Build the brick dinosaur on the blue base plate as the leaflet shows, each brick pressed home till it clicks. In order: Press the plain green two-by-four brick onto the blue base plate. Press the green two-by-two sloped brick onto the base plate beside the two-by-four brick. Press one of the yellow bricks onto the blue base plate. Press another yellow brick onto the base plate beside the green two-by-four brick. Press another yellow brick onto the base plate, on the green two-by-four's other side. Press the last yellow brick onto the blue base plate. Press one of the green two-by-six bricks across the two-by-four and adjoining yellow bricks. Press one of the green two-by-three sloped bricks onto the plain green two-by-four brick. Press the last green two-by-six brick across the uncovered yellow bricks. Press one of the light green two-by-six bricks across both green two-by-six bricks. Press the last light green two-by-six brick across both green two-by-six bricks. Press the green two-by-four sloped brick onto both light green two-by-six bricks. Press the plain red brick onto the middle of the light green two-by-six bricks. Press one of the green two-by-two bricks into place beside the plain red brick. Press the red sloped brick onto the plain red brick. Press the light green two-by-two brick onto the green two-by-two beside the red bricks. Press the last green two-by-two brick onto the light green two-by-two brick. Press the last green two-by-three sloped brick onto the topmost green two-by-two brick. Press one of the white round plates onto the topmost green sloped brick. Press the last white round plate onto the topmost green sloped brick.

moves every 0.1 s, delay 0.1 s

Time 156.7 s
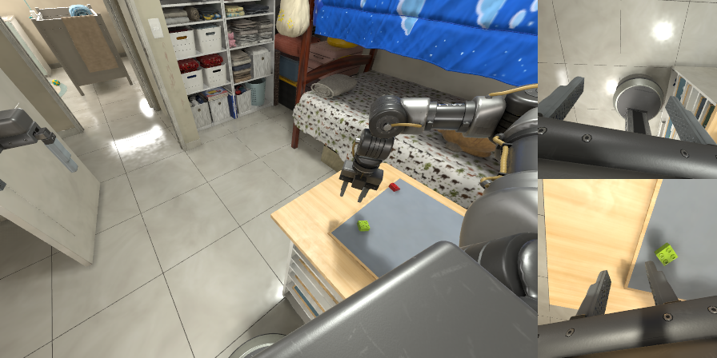C546 R570634358500600500590500456047e620546331 L383574325500600500591500542110e384498262 E474546

R535504519500512500500
R547505525500516500500
R557507531500519500500
R561508533501520500500
R564508536501521500500
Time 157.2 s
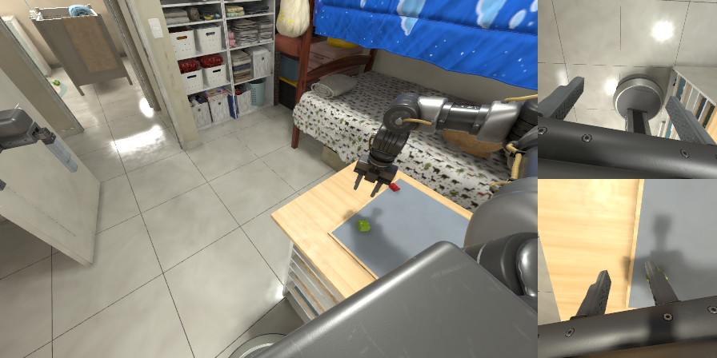C546 R590637369500600499577500436047e627549325 L383574325500600500591500542110e384498262 E474546

R564509536501522499500e497501501
R563511535500522499500
R561512535501521499500
R557513532501519499500
R549514528501517499500
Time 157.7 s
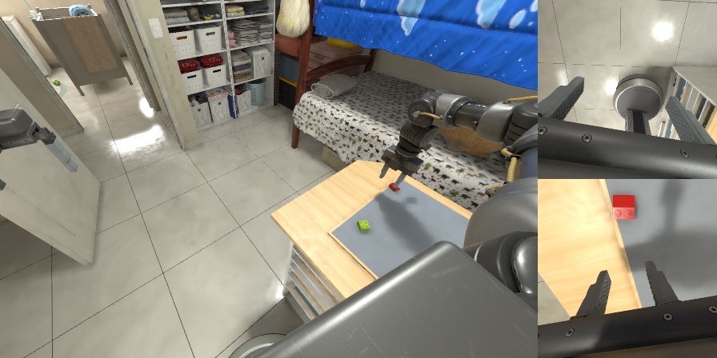C546 R621642385499600499550500413047e623551329 L383574325500600500591500542110e384498262 E474546

R535514521500512499500
R522513514501507499500
R509508507501503499500
R503504502
R500500501
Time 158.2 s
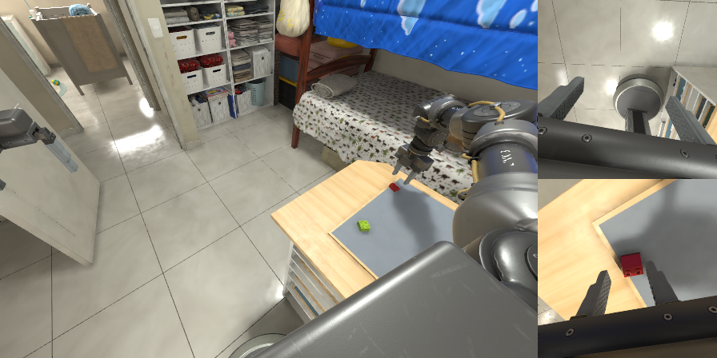C546 R634647391500600500536500407047e615556336 L383574325500600500591500542110e384498262 E474546

hold
hold
R497504497
R495507494500501501500
R494509492
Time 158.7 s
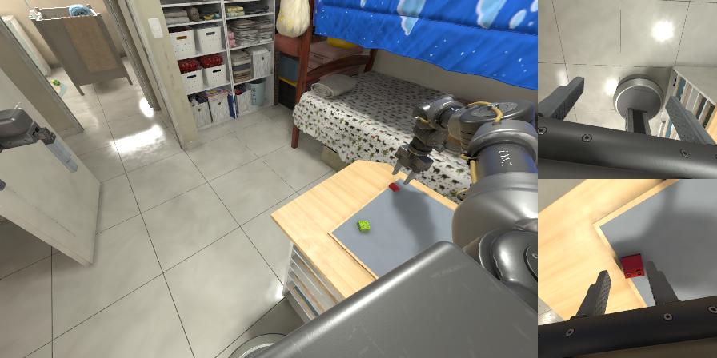C546 R634648392500600500536500407047e615556336 L383574325500600500591500542110e384498262 E474546

R495509493500502500500
R496515496500501500500
R498520498
R499517500
R499510500
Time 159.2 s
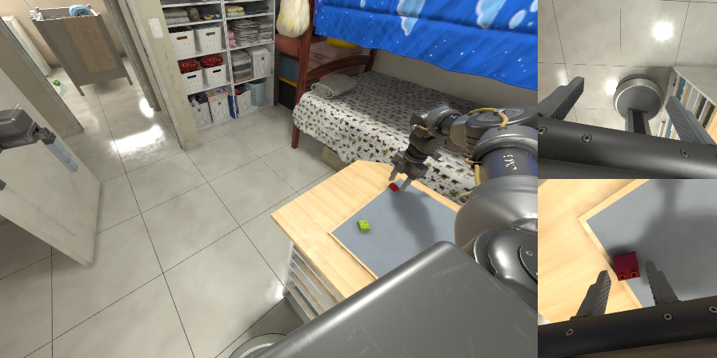C546 R632655389500600500534500406047e616560335 L383574325500600500591500542110e384498262 E474546

R500504500
hold
hold
R500500500500500500471
hold
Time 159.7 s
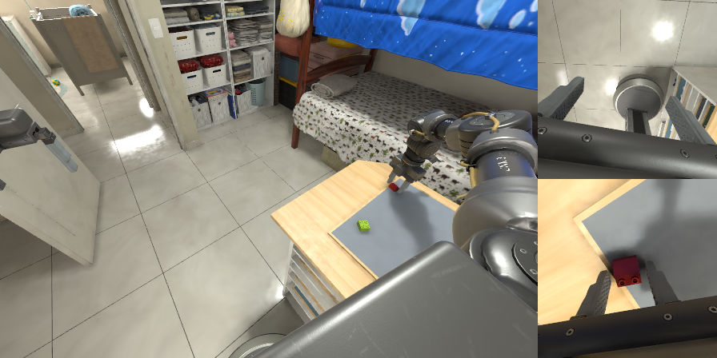C546 R632657389500600500534500406047e616561335 L383574325500600500591500542110e384498262 E474546

hold
hold
hold
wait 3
R500489499
R497478498500499500500
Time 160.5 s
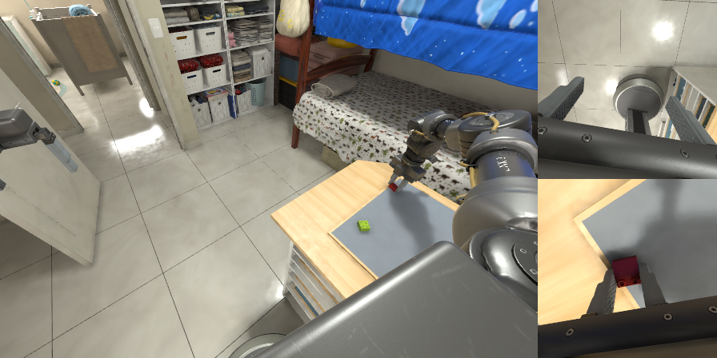C546 R632657389500600500534500406030e616560335 L383574325500600500591500542110e384498262 E474546

R482471493500495500500
R463473485500490500500
R446478478500485500500e522481481
R437485474500483500500
R432491472499481500500
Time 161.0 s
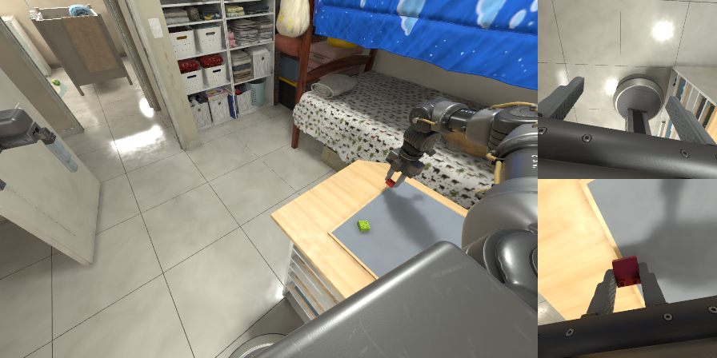C546 R617645384500600501547500412030e625552327 L383574325500600500591500542110e384498262 E474546

R432495472499481500500
R431498472499481501500
R431501472499481501500
R437504473499482501500e481497518 Le500500499
R445506477499485501500
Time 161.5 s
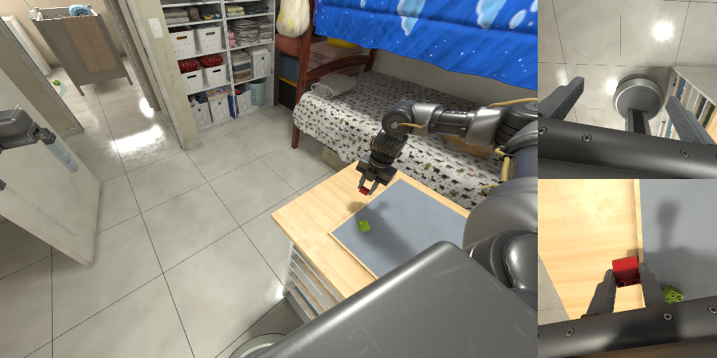C546 R585644371500600500572500431030e621551331 L383574325500600500591500542110e384498262 E474546

R460509483500489500500
R475510489500493500500
R488508495
R496503498499499501500
hold
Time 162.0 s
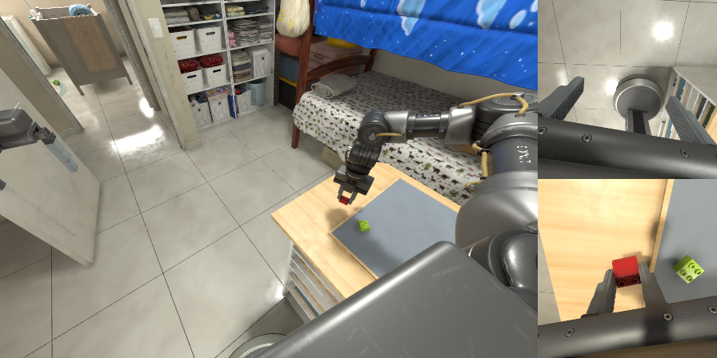C546 R570647365501600500581500441030e616551335 L383574325500600500591500542110e384498262 E474546

R500500500
hold
B500500498
B500500490
B500500479
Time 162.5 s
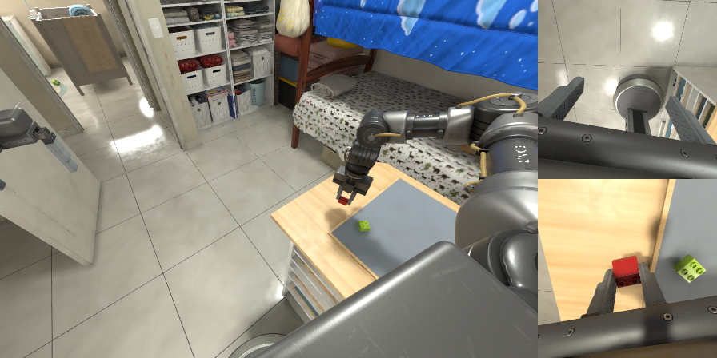C546 R570647365500600500581500441030e616551335 L383574325500600500591500542110e384498263 E474546

R502500499 B500500467
L503499501 B500500457
B500500448
R501500500 B500500439
L500500500 B500500432
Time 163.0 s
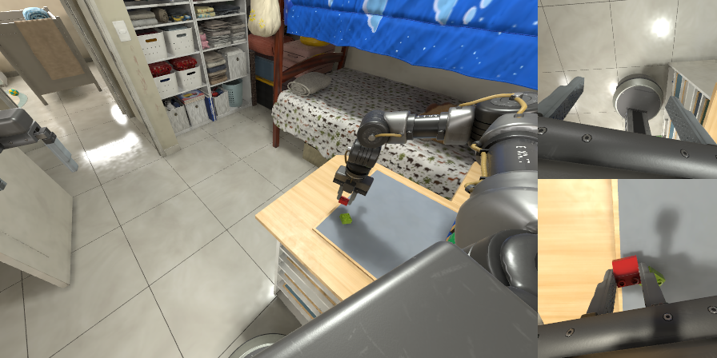C546 R570647365500600500581500441030e619551333 L384574325500600500591500542110e385498265 E474546

R501500499 B500500425
L501500501 B500500422
B500500419
B500500416
B500500416
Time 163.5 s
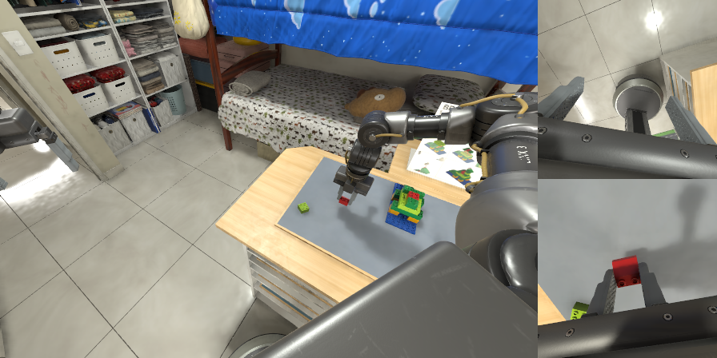C546 R571647365500600500581500441030e620551331 L384574326500600500591500542110e386498267 E474546

L501499499 B500500420
B500500422
B500500427
B500500435
L499500499 B500500442
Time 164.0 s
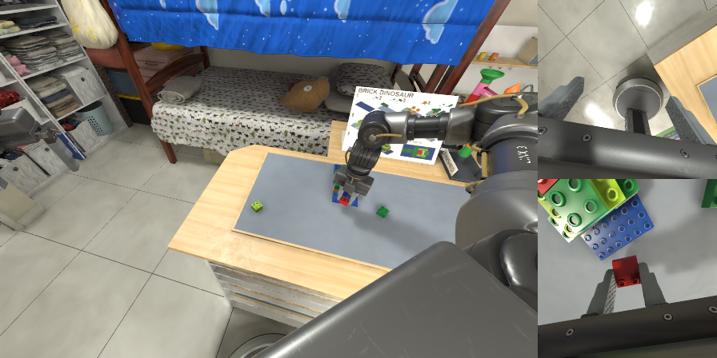C546 R571648365500600500581500441030e619551332 L384574326500600500591500542110e385498266 E474546

R499499500 B500500451
L498500499 B500500460
L498500499 B500500471
B500500482
R498499500 L498500498
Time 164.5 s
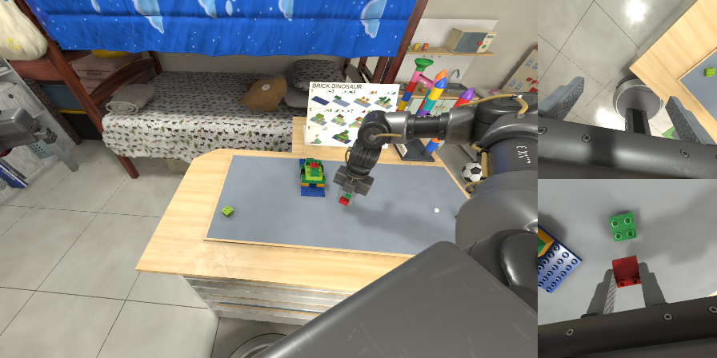C546 R570647365500600500581500441030e616551335 L384574326500600500591500542110e384498263 E474546

hold
R498500500
R499500500
hold
hold
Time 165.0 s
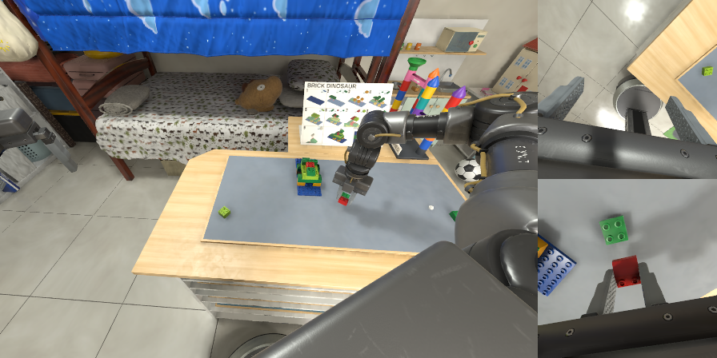C546 R570647365500600500581500441030e616551336 L384574325500600500591500542110e384498262 E474546

hold
hold
R498491503500499500500
R495483507500497500500
R487474519500492500500
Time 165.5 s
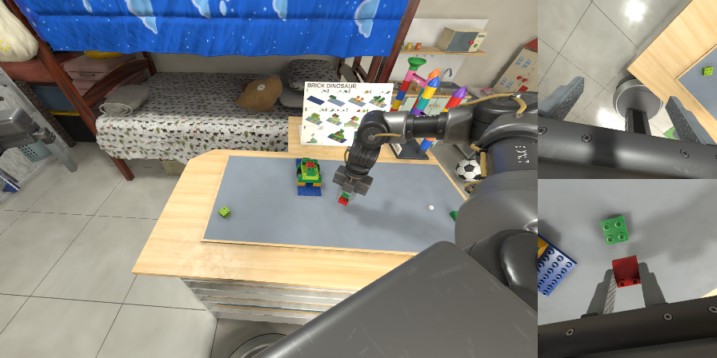C546 R570646366500600500582500442030e615550336 L384574325500600500591500542110e384498262 E474546

R479471530500487500500
R471471541500483499500
R467476546500481499500e453479526
R465481551501479500500e445476526
R465485552501478500500
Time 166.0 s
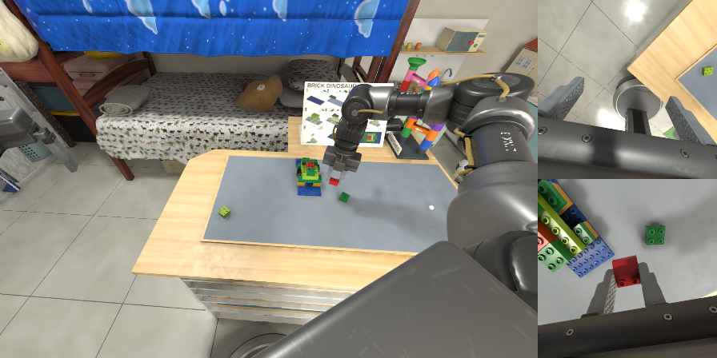C546 R558633383500600499593499464030e597542346 L384574325500600500591500542110e384498262 E474546

R468491548501480500500
R471498541501483500500
R480506530501488500500
R488510518500492500500
R496508508
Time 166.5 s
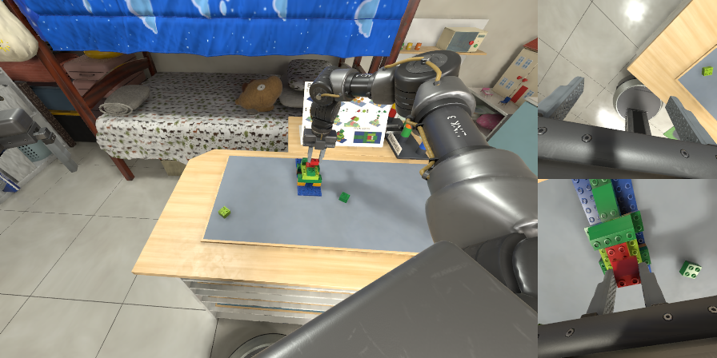C546 R545631402500600500600500491030e575541354 L384574325500600500591500542110e384498262 E474546

hold
hold
hold
hold
R499505500501500500500
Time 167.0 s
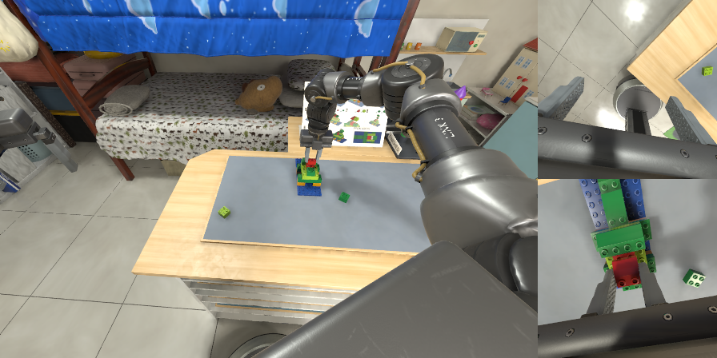C546 R545633404500600500600500493030e574542354 L384574325500600500591500542110e384498262 E474546

R499510500
R499509499
R500504499
R500501500
hold
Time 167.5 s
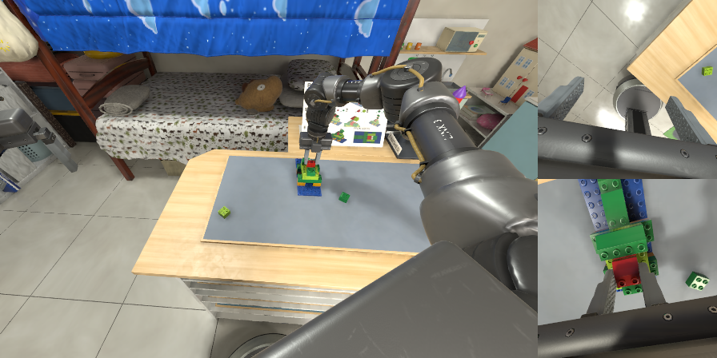C546 R544636404500600501600500493030e574544354 L384574325500600500591500542110e384498262 E474546

hold
R499502501
R500506500
R500510500
R500511500
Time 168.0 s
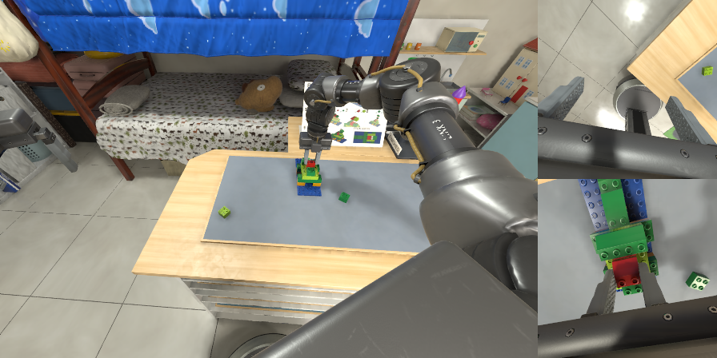C546 R544636404500600501600500493030e574544355 L384574325500600500591500542110e384498263 E474546

hold
hold
hold
R500504500
R500501500499500500511
R500500500
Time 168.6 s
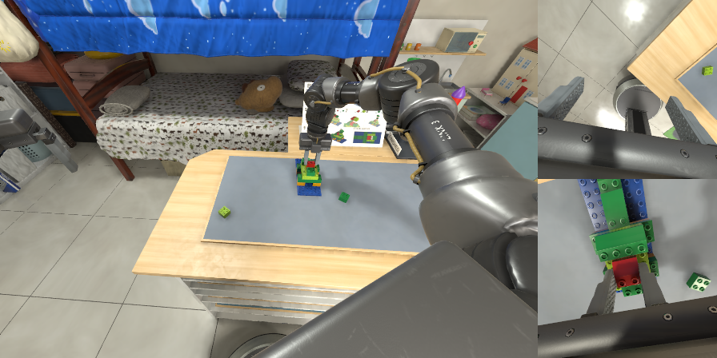C546 R544636404500600500600500493036e574544355 L384574325500600500591500542110e384498263 E474546

R500499500500500500500
R500498499
hold
hold
hold
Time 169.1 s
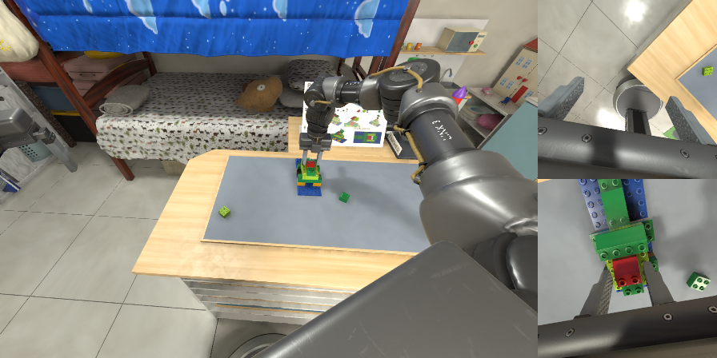C546 R544636404500600500600500493041e574544355 L384574325500600500591500542110e384498263 E474546

R500490500
R497480498
R481476490500504500500
R463481479500509500506
R445491471500512500500
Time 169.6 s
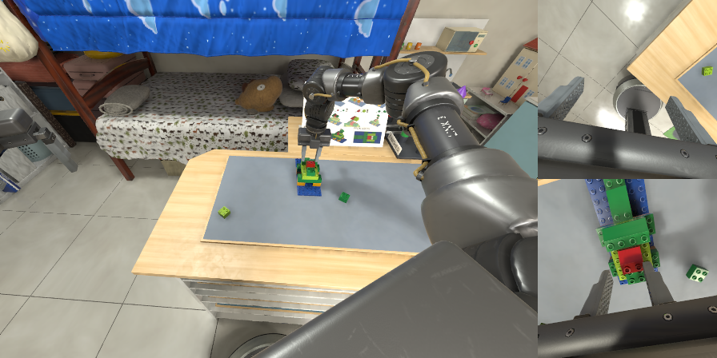C546 R537629400500600500599500488041e573540354 L383574325500600500591500542110e384498262 E474546

R438500468500514500500e472497503
R435508466499515500500e464499503
R435510465499515500500
R436512465500515500500
R436513465500514500500e451506499
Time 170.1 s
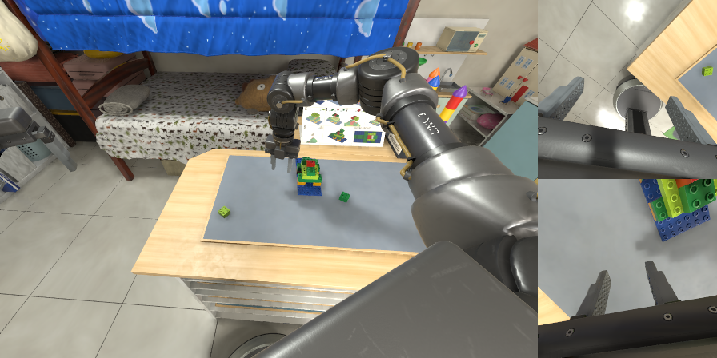C546 R507631385500600500594500465047e556541356 L384573325500600500591500542110e384497262 E474546

R436515466500515500500e450507497
R436515466500515500500e447510494
R436518466500515501500e447516491
R438519467500514501500
R444520470500512500500
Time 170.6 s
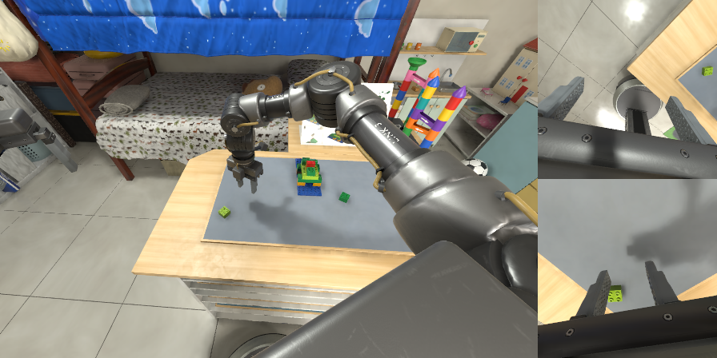C546 R477639369500600500582500443047e531546353 L384574325500600500591500542110e384497262 E474546

R452519474500511500500
R466517482500508500500
R479515489500505501500
R491509495
R497504498
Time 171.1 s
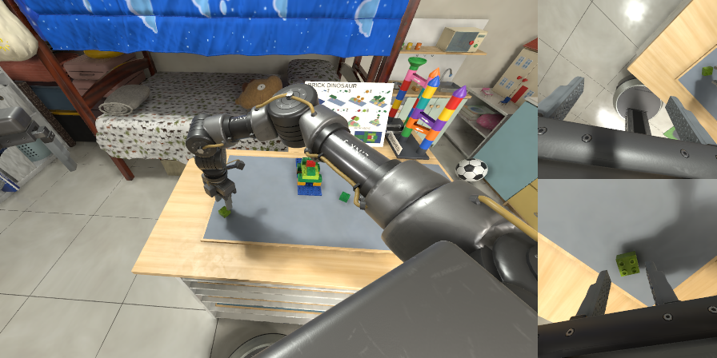C546 R461646361500600500575500434047e516553347 L384573325500600500591500542110e384497262 E474546

hold
hold
hold
R500508499500499500500
R500517497500498500500
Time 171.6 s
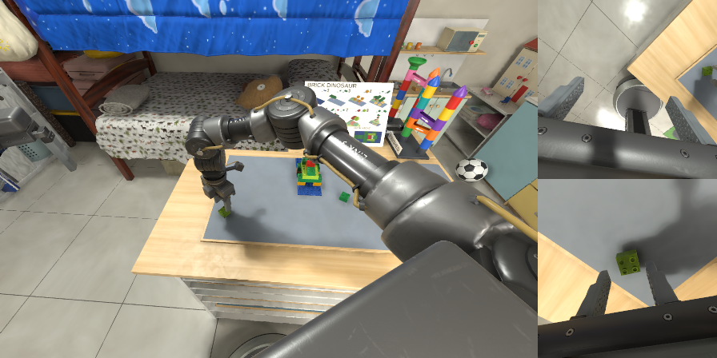C546 R461647361500600500575500434047e515554347 L384573325500600500591500542110e384497262 E474546

R500522497
R499520499
R500515500
R500510500
hold
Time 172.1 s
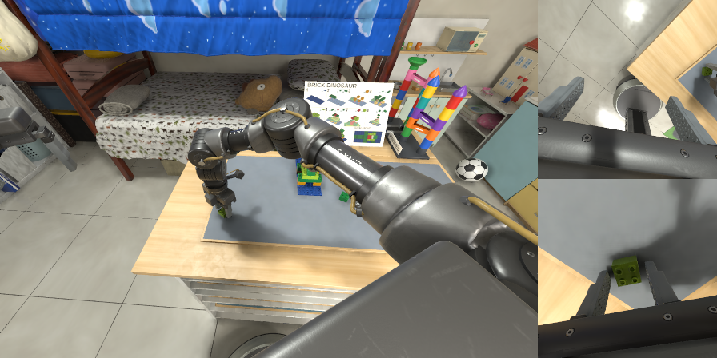C546 R461656360500600500576500435047e514560346 L384573325500600500591500542110e384497262 E474546

hold
hold
R500500500500500500471
hold
hold
hold
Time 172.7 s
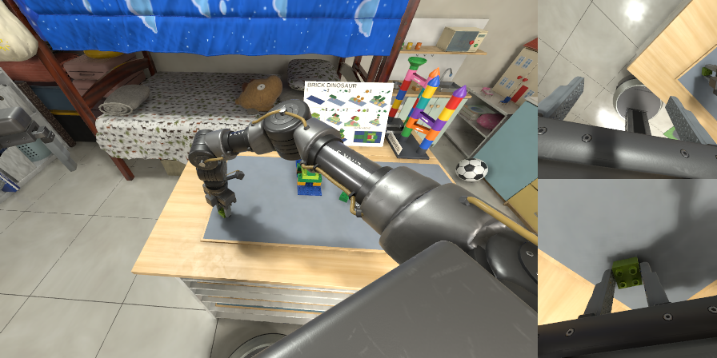C546 R460656360500600500576500435031e514561346 L384573325500600500591500542110e384497262 E474546

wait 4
R501489499
R503479501500499500500
R516469508500496500500
R532466514500493500500
R549468522500490500500
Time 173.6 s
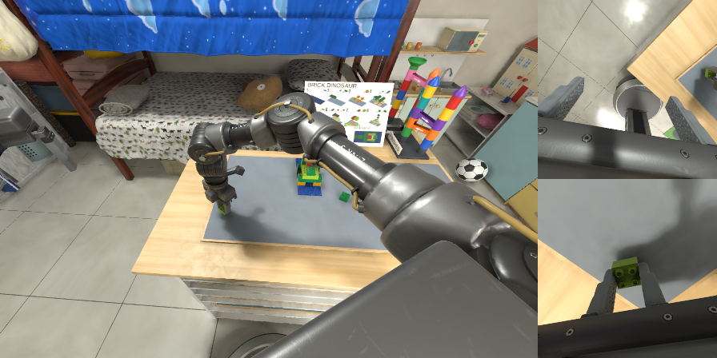C546 R464648362500600500578500438030e521553350 L384574325500600500591500542110e384497262 E474546

R559472526499488500500e554473517
R563477528499486500500e556474514
R563479528500486500500
R563481527500486499500
R564483528500486499500
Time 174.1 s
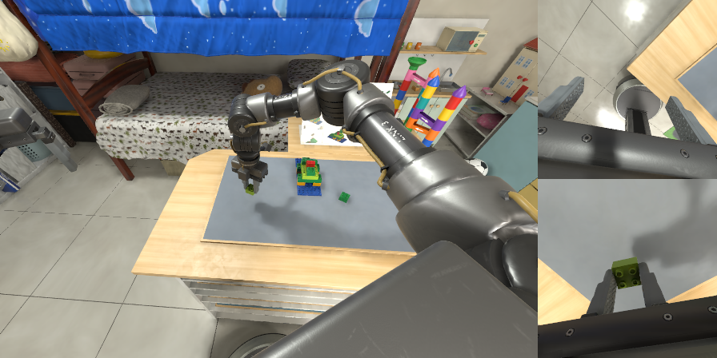C546 R492637374499600500590501455030e548543356 L384574325500600500591500542110e384498262 E474546

R565483529500486499500
R565485529500486500500
R565487529500485500500e545487495
R564489528500486500500e541487493
R559492526500487500500
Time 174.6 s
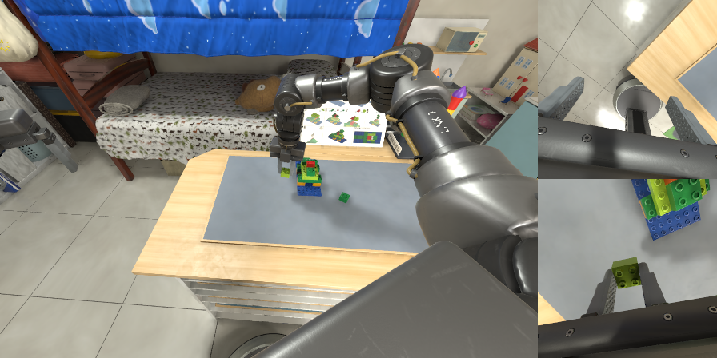C546 R524629387500600500598500478030e571536354 L384574325500600500591500542110e384498262 E474546

R551495523500489500500
R538501518500491499500
R525505511500494499500
R512505505
hold
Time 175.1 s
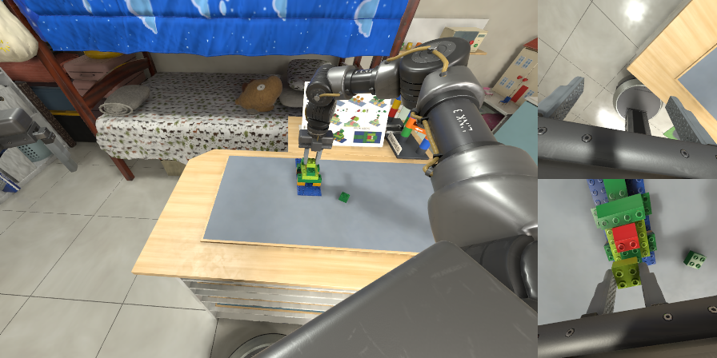C546 R543629396500600499600500493030e580536352 L383574325500600500591500542110e384498262 E474546

R499500500501500500500
hold
hold
hold
R500508500
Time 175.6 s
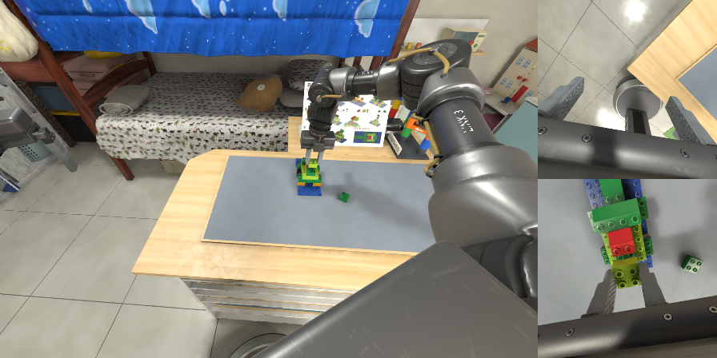C546 R544629396500600500600500493030e580536352 L384574325500600500591500542110e384498262 E474546

R500515500
R501518501
R500514502
R500508502e498511502
R499503501e501508501
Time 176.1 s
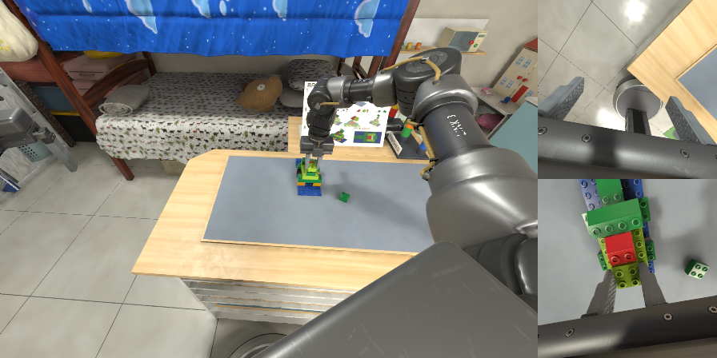C546 R544635397500600500600500494031e579540353 L384574325500600500591500542110e384498262 E474546

hold
R502501500
R501501500
R500502500
R499507500
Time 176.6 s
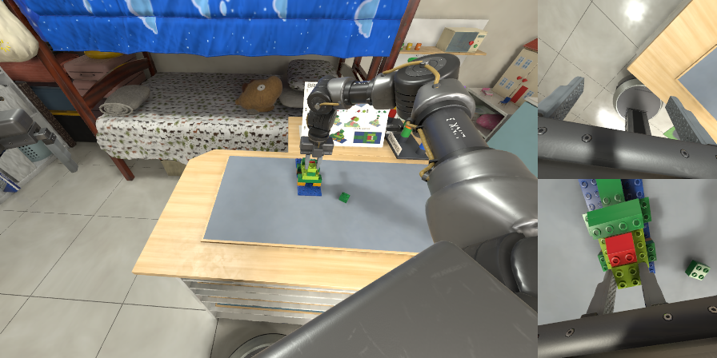C546 R544636397500600500600500493030e580542353 L384574325500600500591500542110e384498262 E474546

R500511499
R500511499
hold
hold
R500504499
R500501499499500500511
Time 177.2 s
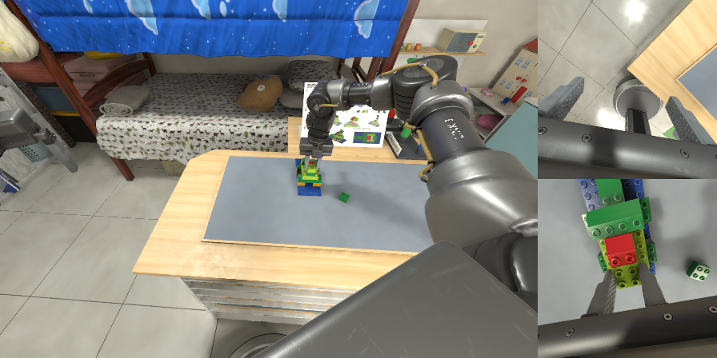C546 R544636397500600501600500493030e579542354 L384574325500600500591500542110e384498263 E474546

R500500499
hold
hold
hold
R500499500
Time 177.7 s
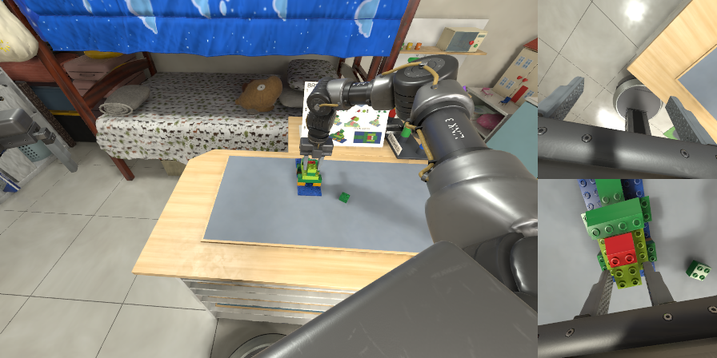C546 R544636396500600500600500493041e579542353 L384574325500600500591500542110e384498262 E474546

hold
hold
hold
hold
R500490500
R502481498500501500500
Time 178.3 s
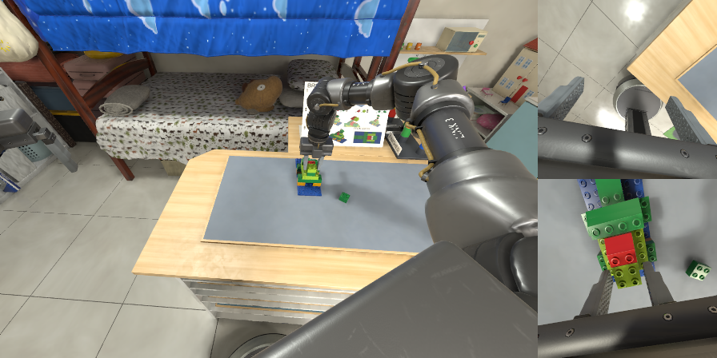C546 R544636397500600500600500493041e580542353 L384574325500600500591500542110e384498262 E474546

R515477491500507500500
R532480480500515500506
R547490472500522500500
R554501467500526500500
R555516467500527500500
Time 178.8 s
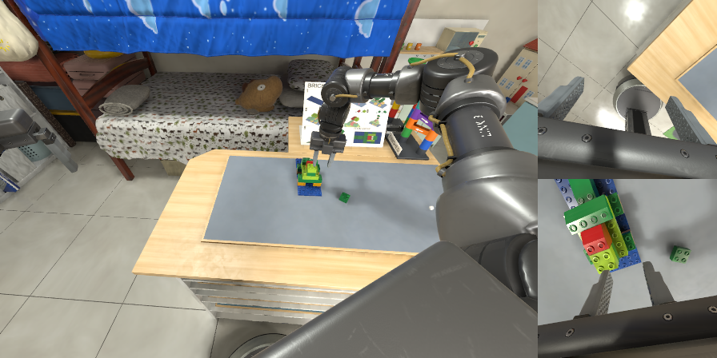C546 R556628389500600501596500473047e599539346 L384574325500600500591500542110e384498262 E474546

R550527469499525500500
R538536476499520500500
R526539483500514500500e520516488
R514534492500507500500e507513496
R506525496e501509500
